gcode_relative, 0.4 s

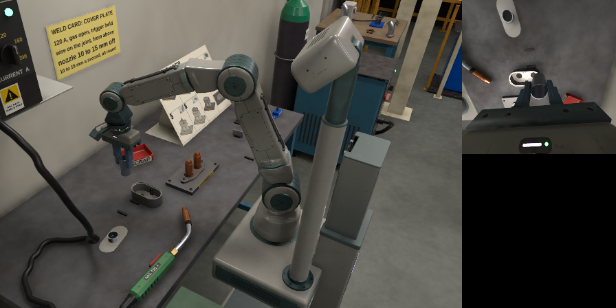R 521 172 156, 1 0 -100, 100 3 1, 31. Base. Camera -210 876 892, 37 -73 -58, -87 -48 5

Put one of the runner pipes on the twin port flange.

G91 G1 X-49.8 Y-83.0 Z4.8 A0.0 B0.0 C0.0 S19.9
